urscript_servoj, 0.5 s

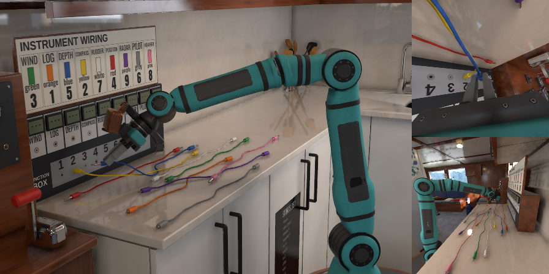R joints -31 1 102 27 29 -36, 727 442 90, 50 58 -64, -75 66 1, 12. Camera -210 1647 541, 44 -86 -25, -89 -45 -2
servoj([-0.5449, 0.0188, 1.7853, 0.4799, 0.5095, -0.6326])
rq_move(227)

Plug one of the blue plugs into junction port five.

servoj([-0.5973, -0.0405, 1.8526, -0.3019, 0.4508, 0.3673])
rq_move(255)
